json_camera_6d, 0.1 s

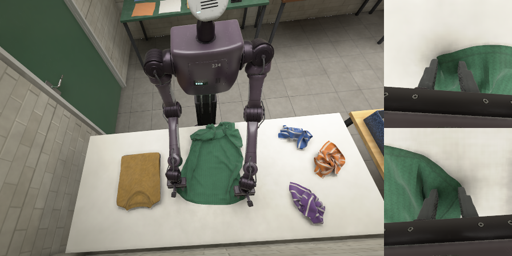R -79 385 1142, 10 63 77, -100 8 6, 33. L 301 412 1092, 9 62 78, -100 8 5, 33. Base. Camera 2014, -9 -45 -89
{"right": {"position": [-0.079, 0.385, 1.142], "rotation": [0.023, 0.774, -0.632, -0.995, 0.078, 0.060], "gripper": 0.033}, "left": {"position": [0.301, 0.412, 1.092], "rotation": [0.028, 0.778, -0.628, -0.995, 0.079, 0.053], "gripper": 0.033}, "base": [0.000, 0.000, 0.000]}

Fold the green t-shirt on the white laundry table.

{"right": {"position": [-0.078, 0.389, 1.154], "rotation": [0.023, 0.772, -0.635, -0.995, 0.078, 0.059], "gripper": 0.031}, "left": {"position": [0.302, 0.417, 1.104], "rotation": [0.028, 0.775, -0.631, -0.996, 0.078, 0.052], "gripper": 0.033}, "base": [0.000, 0.000, 0.000]}
